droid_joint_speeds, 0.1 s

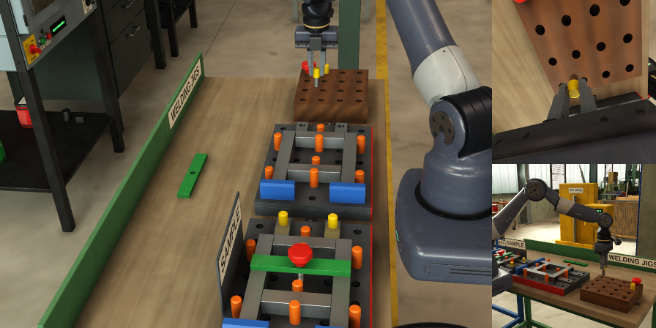R joints 58 55 55 0 70 33, 376 -497 132, 0 0 -100, -100 1 0, 18. Torso joints 526. Base. Camera 262 1059 842, 17 -82 -54, -98 -17 -6

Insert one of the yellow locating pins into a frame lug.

[-0.27, -0.40, 0.76, 0.00, -0.36, 0.27, 0.91, 0.000, 0.000, 0.000, 0.00]
